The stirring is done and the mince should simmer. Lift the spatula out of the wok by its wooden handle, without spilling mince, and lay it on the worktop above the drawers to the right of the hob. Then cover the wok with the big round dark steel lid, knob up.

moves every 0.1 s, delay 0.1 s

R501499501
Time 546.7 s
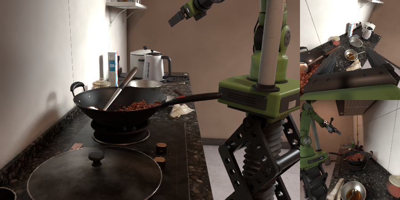C515 R529498553456540581574464557094e596436512

R499500502498502502500
R495503505495505504500
R490506509491510508500
R486509513487514511500
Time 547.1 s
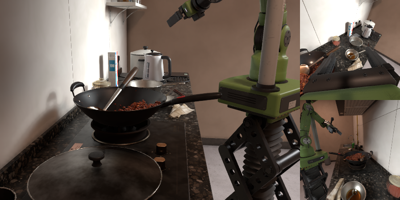C515 R528499554459542581578470555094e594437512

R483512515484518515500
R482513516483520518500
R481513516483522520500
R481514515483523521500
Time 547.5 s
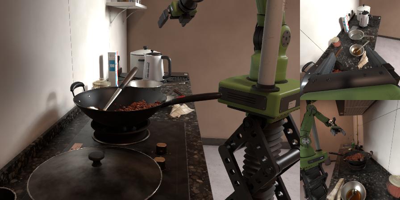C515 R520504560470552580593499536094e587439511

R482513514483523522500
R483513514484523522500
R485512513485523523500
R485512511486524523500
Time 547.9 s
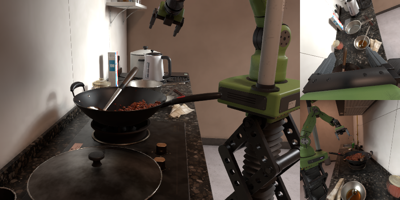C515 R512510566478562575594533500094e577443513

R486512510487524523500
R486512509487524523500
R487511509488524524500
R489511508488524524500
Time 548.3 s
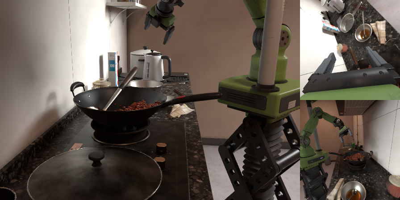C515 R506515570482569570572558462094e570446517

R489511508488524524500
R490511507488524524500
R491510506489524524500
R491510506489524524500
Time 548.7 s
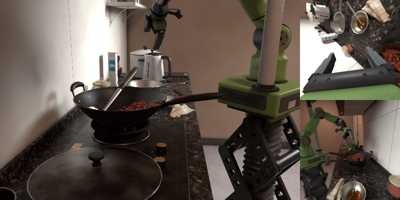C515 R501520573481574565532567433094e566449522

R492510505488524525500
R492510505488524525500
R494510505487524524500
R494510505486523524466
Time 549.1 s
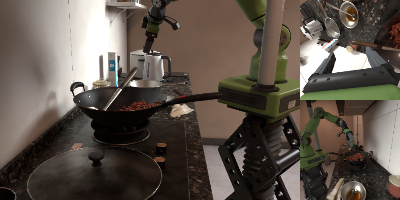C515 R497525576477577560484557420094e564449527

R495510504486522525500
R495510503485522525500
R496510503484522524500
R496510503482521523500
